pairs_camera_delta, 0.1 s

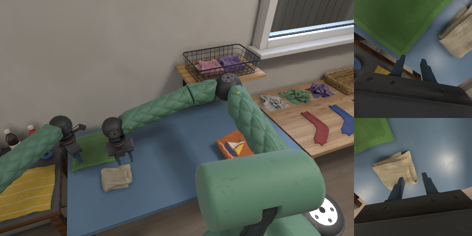R -237 196 1064, 10 75 65, 97 -22 11, 46. L -470 190 1090, 5 75 66, 71 44 -55, 41. Base. Camera 1714, -1 -77 -64

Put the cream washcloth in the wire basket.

R: position x=-30 y=+12 z=-2 rotation rx=+0.1 ry=-0.8 rz=-1.4 | L: position x=-21 y=-1 z=+5 rotation rx=+0.9 ry=+5.5 rz=+3.5 | base forward=+0 left=+0 turn_left=+0.0
